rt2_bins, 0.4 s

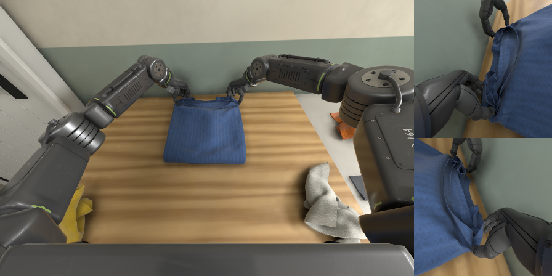R 665 -121 168, -5 -5 -100, 74 67 -7, 36, tips 13 15 104, 18 63 105, 4 64 106, -11 64 102, -24 66 92. L 660 109 169, -4 5 -100, -72 69 6, 36, tips 13 -15 104, 18 -63 105, 3 -63 105, -10 -63 102, -23 -65 92. Base. Head 0 54. Camera 128 0 638, 58 0 -82, 0 -100 0

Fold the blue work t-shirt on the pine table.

0 129 128 139 128 128 128 141 128 128 128 128 128 128 128 128 128 128 128 128 128 128 128 129 128 140 128 128 128 141 128 128 128 128 128 128 128 128 128 128 128 128 128 128 128 128 128 128 128 128
